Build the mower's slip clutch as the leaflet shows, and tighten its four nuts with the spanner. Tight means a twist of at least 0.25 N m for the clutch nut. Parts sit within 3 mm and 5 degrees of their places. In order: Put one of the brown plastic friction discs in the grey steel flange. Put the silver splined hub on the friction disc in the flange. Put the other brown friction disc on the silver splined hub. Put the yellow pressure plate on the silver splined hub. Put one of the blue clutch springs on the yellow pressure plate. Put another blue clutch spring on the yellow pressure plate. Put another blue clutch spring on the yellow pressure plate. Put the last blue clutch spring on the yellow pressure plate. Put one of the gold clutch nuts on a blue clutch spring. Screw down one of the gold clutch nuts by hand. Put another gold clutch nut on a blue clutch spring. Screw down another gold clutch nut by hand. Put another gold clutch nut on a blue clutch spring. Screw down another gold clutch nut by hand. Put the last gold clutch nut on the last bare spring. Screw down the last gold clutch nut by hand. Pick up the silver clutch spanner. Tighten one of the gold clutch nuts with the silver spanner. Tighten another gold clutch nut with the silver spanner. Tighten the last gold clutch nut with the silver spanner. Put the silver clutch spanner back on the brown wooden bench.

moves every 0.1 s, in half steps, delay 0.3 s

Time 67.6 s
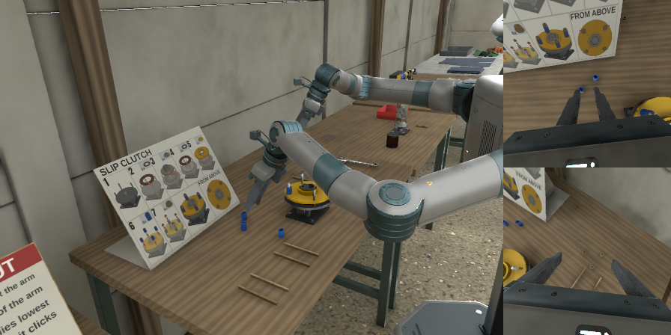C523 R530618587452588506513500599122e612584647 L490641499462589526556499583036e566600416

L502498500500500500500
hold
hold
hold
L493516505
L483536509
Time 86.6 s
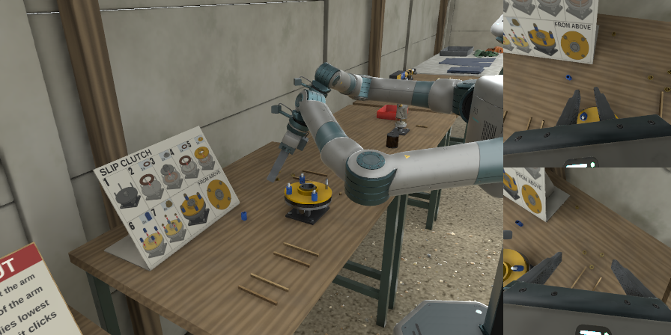C523 R530618587452588506513500599122e612584647 L505631524456589509520500598034e561592440

L440544463499468504503
L465526478
L486512488500492502500
hold
hold
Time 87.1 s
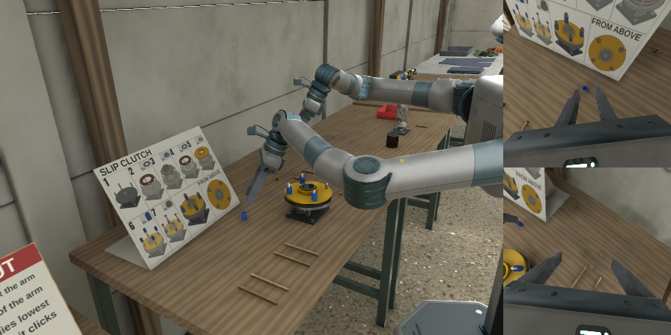C523 R530618587452588506513500599122e612584647 L489642516454589496493501600037e561596444

L502498498
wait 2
L489518496
L478536492
L476548492
L482542493
L493536495
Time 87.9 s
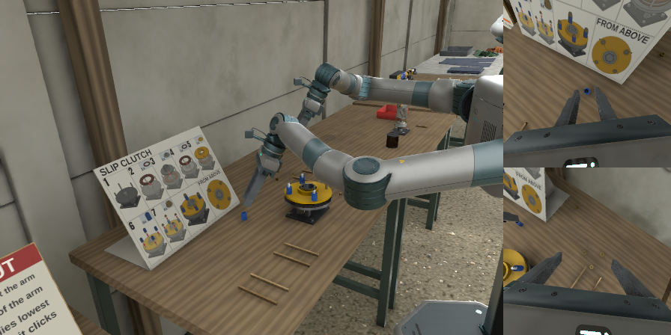C523 R530618587452588506513500599122e612584647 L487644515453588496492500600037e561597445

L499530496
L502520498
hold
hold
hold
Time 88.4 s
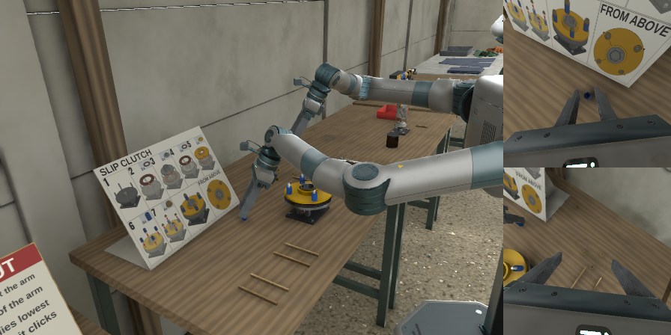C523 R530618587452588506513500599122e612584647 L484653514453588496492500600037e562601446

hold
L504498497500500500463
hold
hold
hold
hold
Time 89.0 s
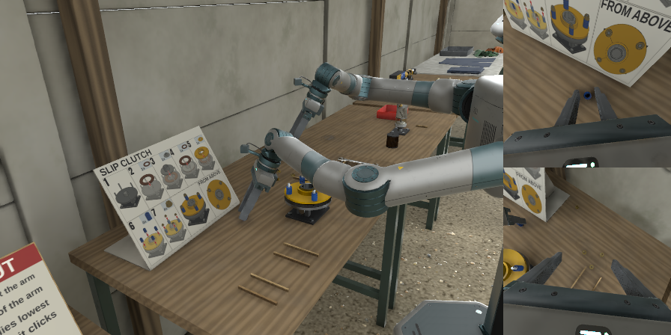C523 R530618587452588506513500599122e612584647 L484654514453588496492500600017e562602446

hold
L502466500500510500500
L506436501500520500500
L518412499502530502500
L537410493502536500500
L564414486500540500500
L586416482500544500500
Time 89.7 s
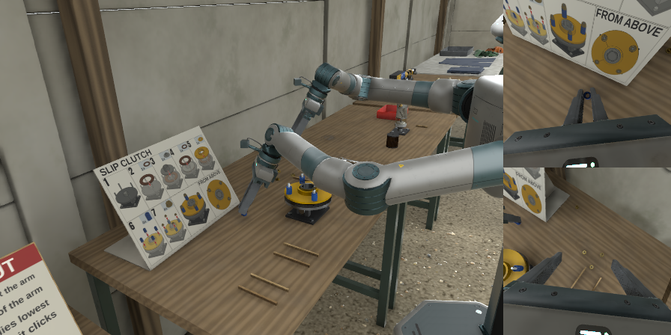C523 R530618587452588506513500599122e612584647 L485646515453588500501500600017e561598442

L604420480500548500500
L610422481500548498500
L613428485500550498500
L612434491500548498500
L611446497500550498500
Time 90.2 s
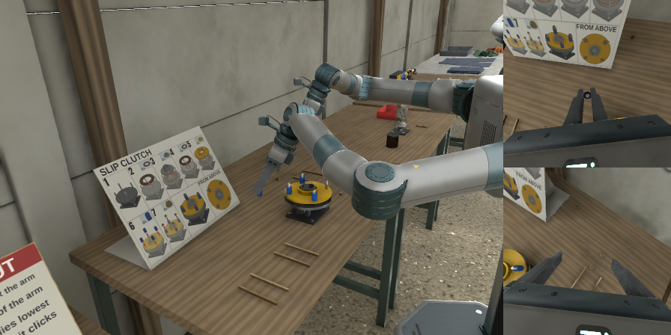C523 R530618587452588506513500599122e612584647 L502629511454588516533500594017e563592424

L611454505500548498500
L610466510500550498500
L609474516500550498500
L607482518500550498500
L608490522500548498500
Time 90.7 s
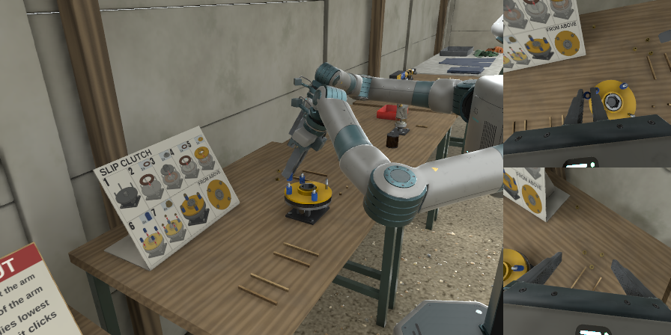C523 R530618587452588506513500599122e612584647 L525617511463588530564501577017e566588413

L602500523500546498500
L592510523500542498500
L569516519500532498500
L545518514502520498500
L523522506
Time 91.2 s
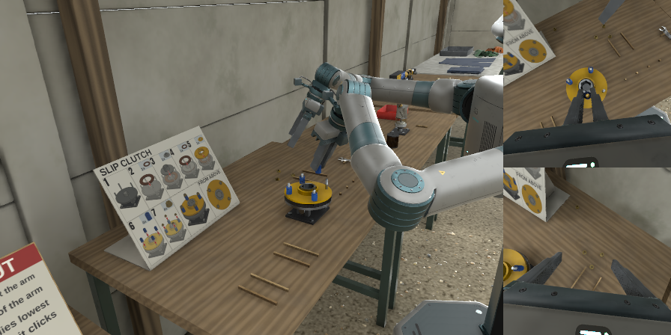C523 R530618587452588506513500599122e612584647 L547616515476588540587501550017e567589410

L513524502
L506520499500500500500
L504514499
L502510500
L502508500
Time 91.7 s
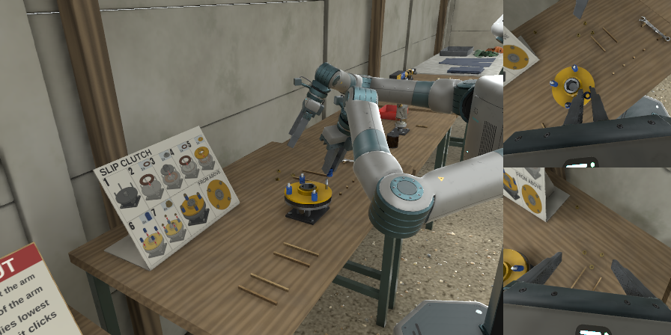C523 R530618587452588506513500599122e612584647 L553621517480588543591500542017e567593410

hold
hold
hold
L500498510
L500498520
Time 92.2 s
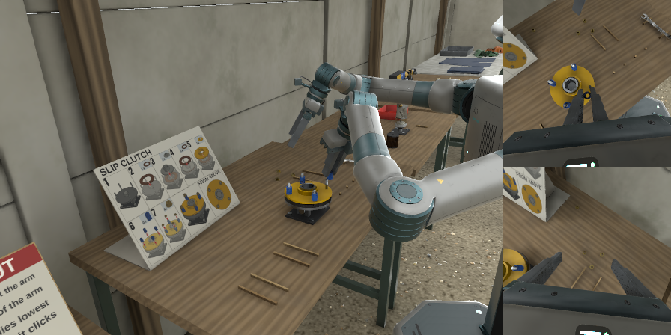C523 R530618587452588506513500599122e612584647 L553623517480588543591500542017e567594410

L498498531
L498498533
L499500527500500502500
L499502518
L502508510
L501516504
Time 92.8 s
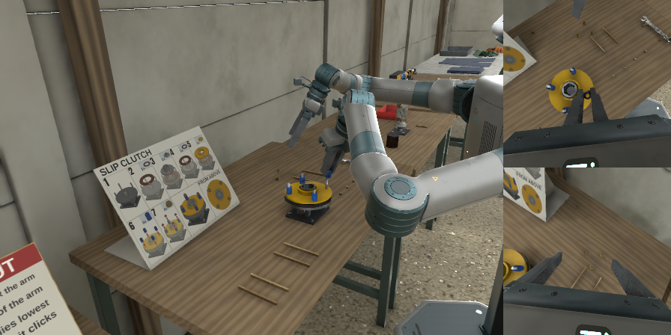C523 R530618587452588506513500599122e612584647 L552623523480588542591500542017e565594415

L502526500
L502534498e505518493
L502540498
L502540498
L502532498
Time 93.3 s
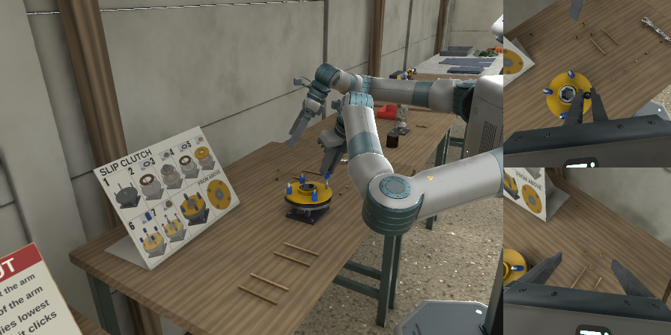C523 R530618587452588506513500599122e612584647 L552626525480588543591501542017e565596416

L504522497
L504514497
L502508500
hold
hold
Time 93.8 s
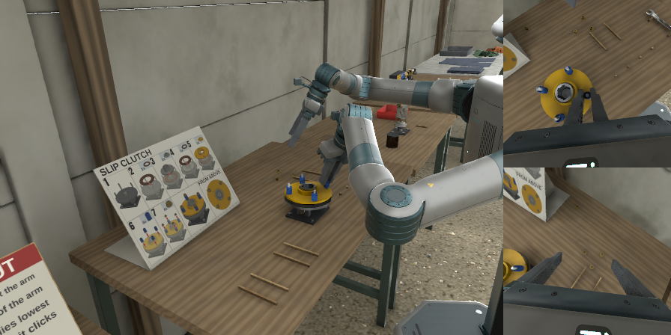C523 R530618587452588506513500599122e612584647 L552634524480588543591501542017e566600415

hold
L502498498500500500511
hold
hold
hold
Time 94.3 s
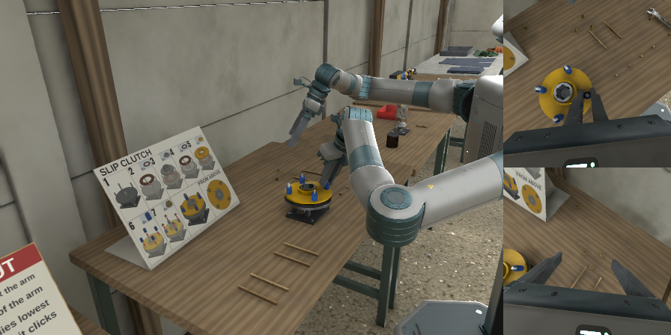C523 R530618587452588506513500599122e612584647 L552634524480588543591500542021e566600415

L502498500
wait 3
R480512500500492500500 L502472498500490500500
R453530501502482498500 L499444496500482500500
R427548504501470496500 L496426489500474500500
R413558504501462496500 L488430478500472500500
R407560505499460496500 L475450454500468500500
R409558505500460498500 L462470428500462500500
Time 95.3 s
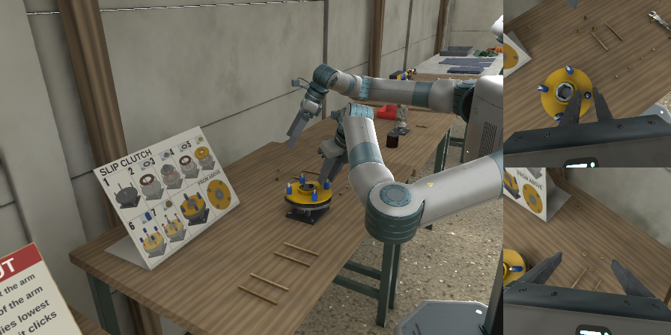C523 R525621587453588504507500600122e610587646 L552629524477588541588500548028e565596416

R425550504500468498500 L451486401500458500500
R443536503500476500500 L442490387500456502500
R467520500500486500500 L438492379500454502500
L438492377500454502500
R498500498500498502500 L438492377500454500500
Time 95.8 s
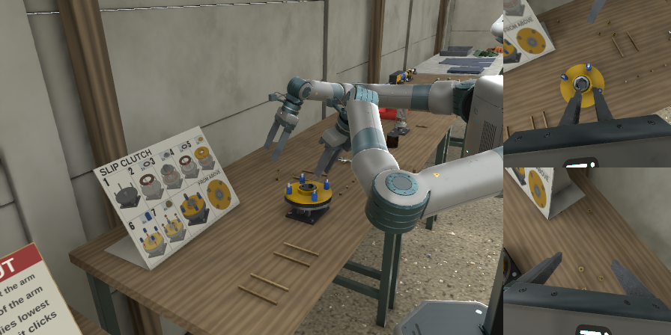C523 R508633589457590492481500598122e606591641 L545621514468588535574500567028e566591411

L438492377500454500500
L438492377500454500500e534490441
L438492379500454502500
L440492379500454502500
L443492383500454502500
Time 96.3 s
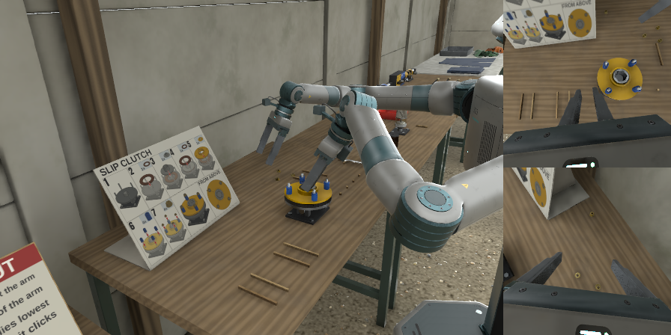C523 R504636589457590489475500597122e604593639 L530620485457588521545500589028e575590392

L452494399500462500500
L463494424498470500500
L479496455
hold
L499496494
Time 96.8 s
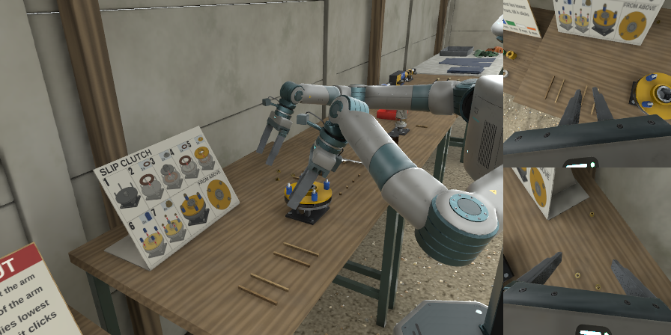C523 R504636589457590489475500597122e604593639 L518618461453588508514499599028e581589383

hold
hold
hold
hold
L503498504
R502498502
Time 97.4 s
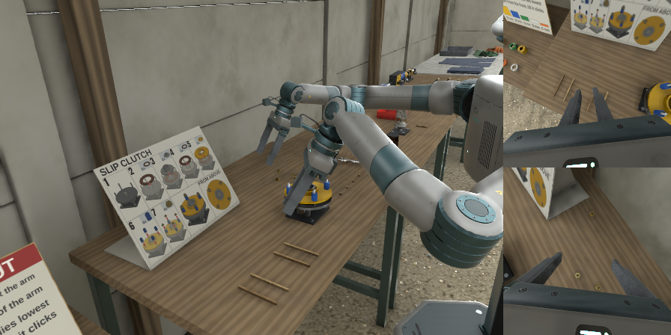C523 R504636589457590489475500597122e604592639 L515618457452588504509500600028e581588382

hold
hold
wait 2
B507503501
B518508502
B531513502
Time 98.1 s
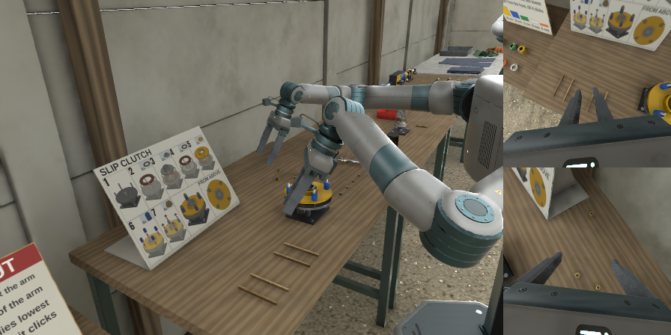C523 R504636589457590489475500597122e605593639 L515618458452588504509500600028e581588382

R493504495 B540517503
B545519504
B545519504
B541517503
B532513503
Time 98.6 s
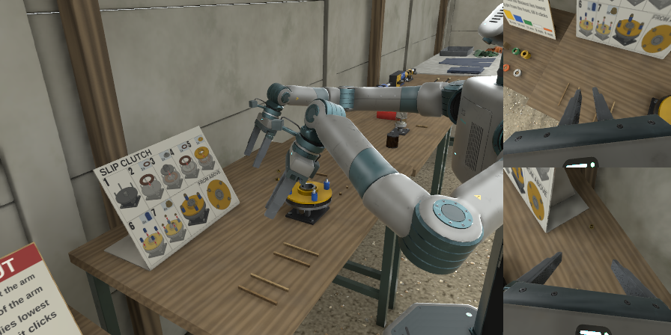C523 R486636582457590489474500597122e586593633 L499619451452588504508501600028e566589377

L507494503 B521509502
hold
hold
hold
hold
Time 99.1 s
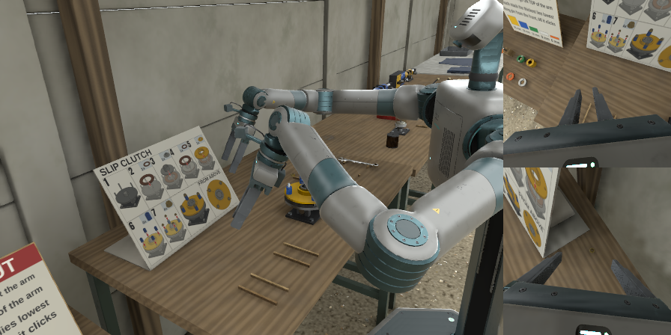C523 R470636576458590489474500596122e570592628 L484619444452588503508500600028e551588371

hold
hold
hold
hold
hold
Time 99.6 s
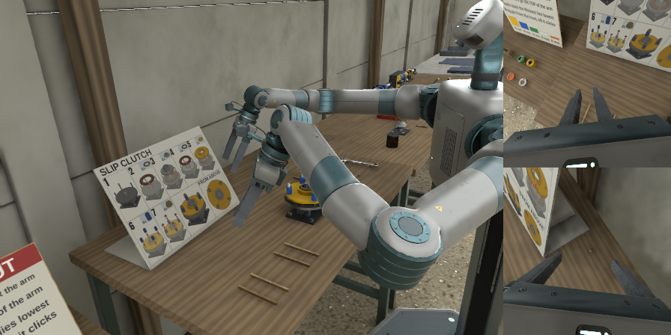C523 R471636576457590488474500596122e570593628 L484618445452588503508500600028e552588371

hold
hold
R486508502500494500465
R472518503500486498460
R462526504502482498460
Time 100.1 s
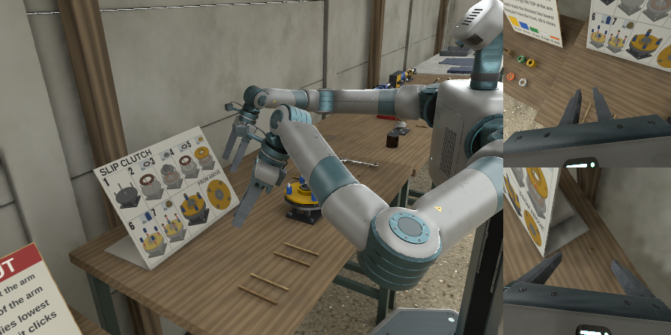C523 R471636576457590488474500596122e570592628 L485618445452588503508500600028e552588371

R458528505502480498460
R460526505502482498460
R465524506500484500482
R476514504500490500500
hold
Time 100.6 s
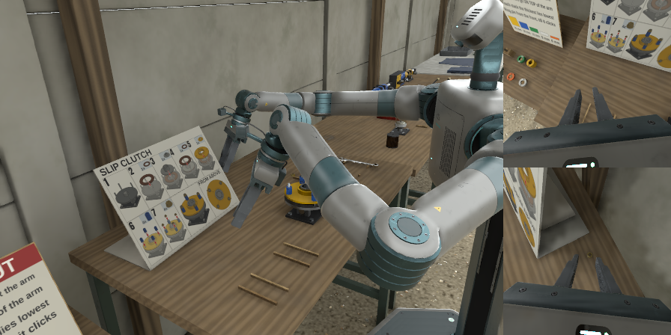C523 R463641577461591484462500593025e566594623 L484618445452588503508500600028e552588371

hold
R502498500
hold
R500502500
R493522497
R487544494
R485556493500502500500
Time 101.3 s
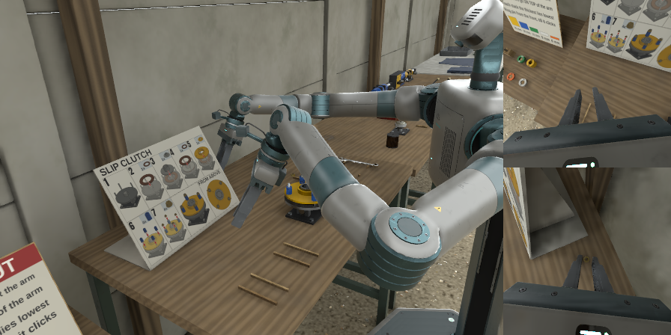C523 R460643578462591482458500591024e564595621 L485618445452588503508500600028e552588371

R486554492
R491544495
R497534496
R500520500
hold
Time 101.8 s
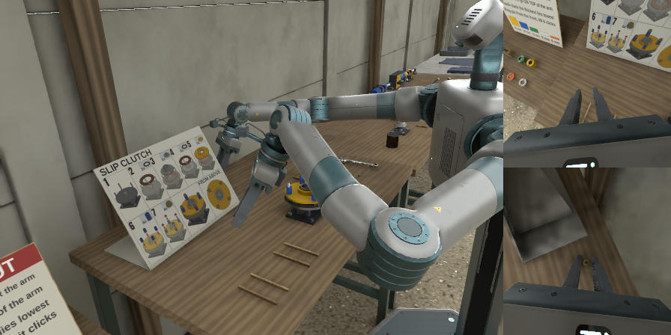C523 R457653576462591482459501591024e563599617 L484618445452588503508500600028e552588371

hold
hold
R504498499500500502476
hold
hold
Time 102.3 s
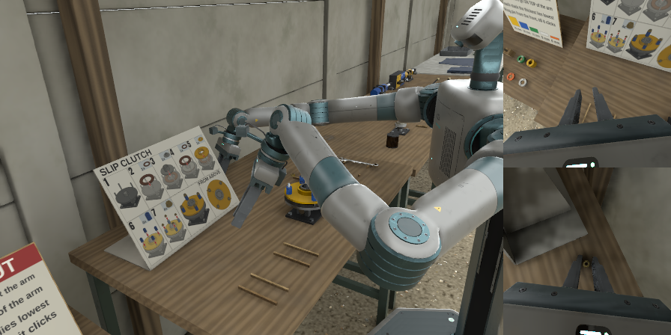C523 R456656576462591482459500591024e563601617 L485618445452588503508500600028e552588371

hold
R502498500
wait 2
R502472500
R506446497
R523424490500498500500
R545424480502496500500
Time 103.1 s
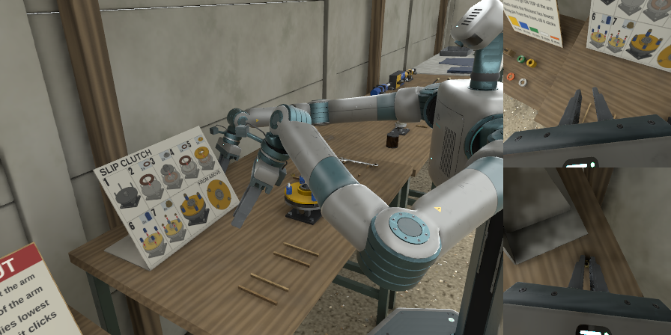C523 R457656576461590483459500591012e563601617 L485618445452588503508500600028e552588371

R574442467
R594458458500496500500
R607474451
R607478451498496498500
R593484460
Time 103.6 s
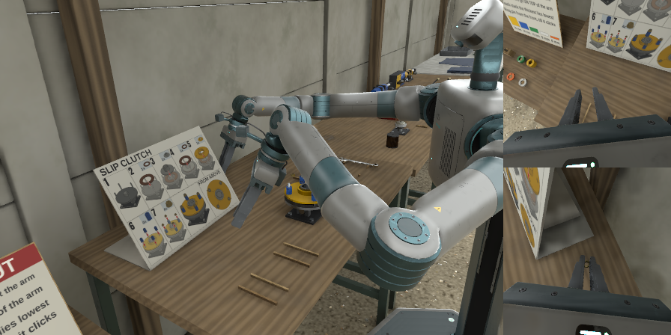C523 R466642571461590483458499591012e567595624 L485618445452588503508500600028e552588371

R570486470500496498500
R541492481
hold
hold
hold
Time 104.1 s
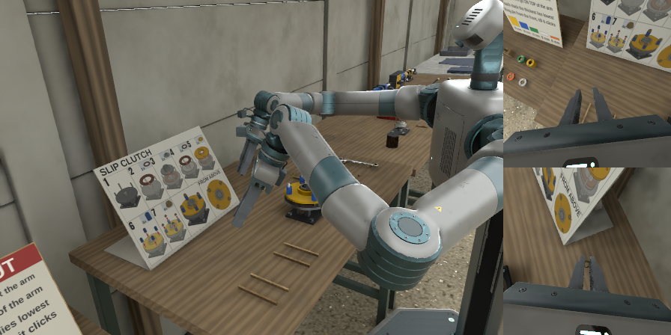C523 R484639563461590482456499590012e573595630 L485618445452588503508500600028e552588371

hold
R502494500 L504492499
R502486500e498486498 L502486500e498490502
R502476500e498476498 L502476500e498480502
R502464500e498464498 L502466500e498468502
R504456499e497462496 L504456499e498460502
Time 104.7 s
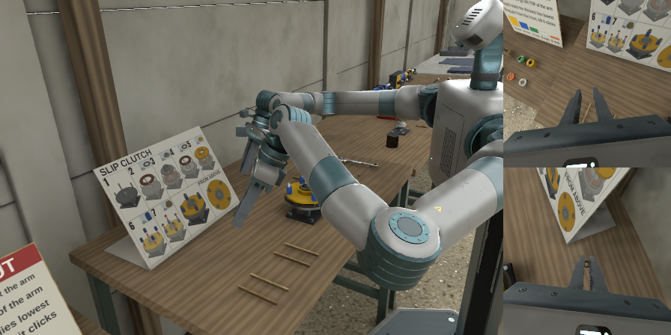C523 R484638563462590481455499589012e573595631 L485617445452588503508500600028e552588371

R504448499e497454496 L502446500e497452505
R502440500e495446497 L502438502e497446505
R502442500e495450497 L502440502e497448507
R502442500e495450497 L502442502e497450505
R502452500e497458496 L502452500e498458502
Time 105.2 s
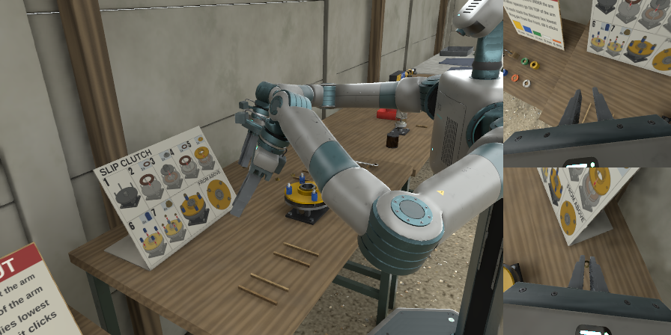C523 R485629563462590481455499589012e573585631 L485608445452588503508500600028e552579371

R502452500e497456496 L502454500e498458502
R502452500e497454496 L504452499e498456502
R502450500e497452496 L504450499e498452502
R502448500e497450496 L504446499e498450502
R502444502e497448496 L502446500e498448502
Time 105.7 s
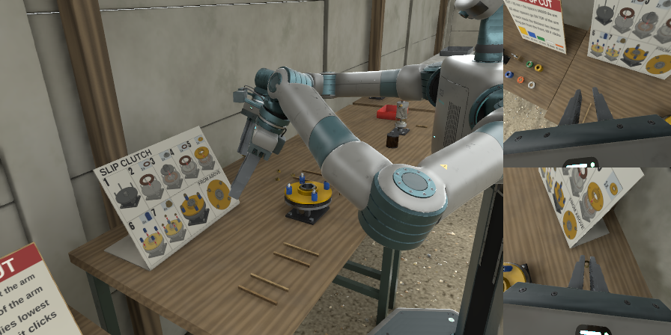C523 R484618563462590481455499589012e573575631 L485597445452588503508500600028e551568371

R502442502e497446496 L502442500e496446503
R502444502e497448496 L502444500e497448505
R502444500e497448496 L502444500e497448505
R502442500e495446497 L502442502e499448504
R504444499e495448497 L502444502e499448504
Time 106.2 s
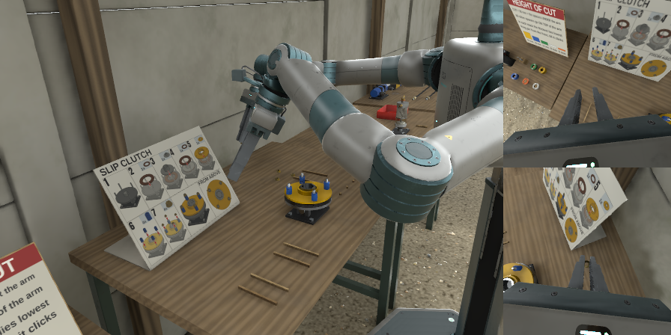C523 R484607563462590482455499589012e573563631 L485586445452588503508500600028e552557371

R504446499e495450497 L502446500e498450502
R504452499e497458496 L502452500e498456502
R502450500e495454495 L502450500e498454502
R502450500e497454494 L502452500e498454502
R502444500e495448495 L504444499e498448502
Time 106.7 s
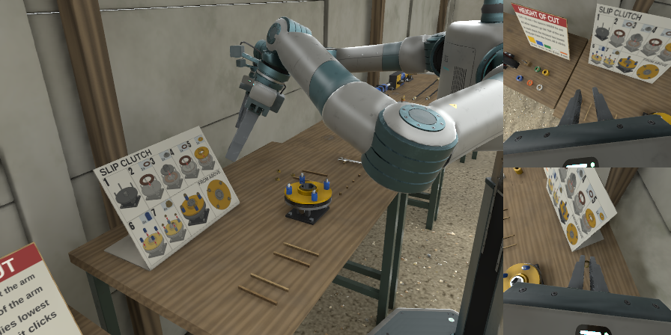C523 R485595563462590482455499589012e573552631 L485574445452588503508500600028e551546371

R502448500e497450496 L504448499e498450502
R502444500e495448497 L504444501e499450504
R502450500e497452496 L502450502e497452505
R502446500e497450496 L502446502e497450505
R502444500e497448496 L502444500e498446502
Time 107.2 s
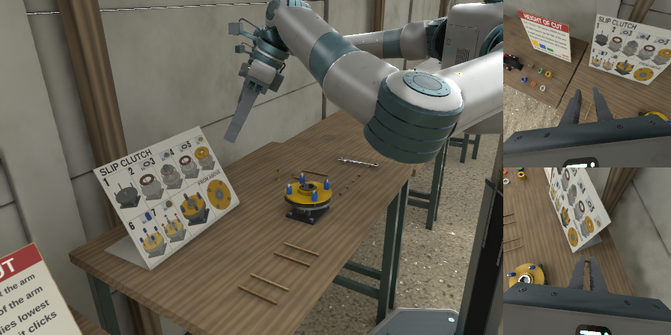C523 R484584563462590482455499589012e573541631 L485564445452588503508500600028e552535371

R504440499e495444497 L502440500e498444502
R504448499e495452497 L504448499e499454504
R504450499e497456496 L504450499e497456505
R502456500e497456496 L504456499e498456502
R502460500e497458496 L502460500e498458502
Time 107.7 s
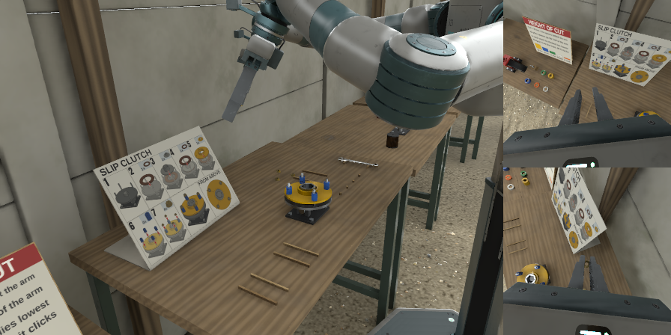C523 R484573563462590481455499589012e573530631 L485552445452588503508500600028e552523371

R502470500e497466496 L502470500e498466502
R504480501e497480496 L502478500e498480502
hold
R502494500
hold
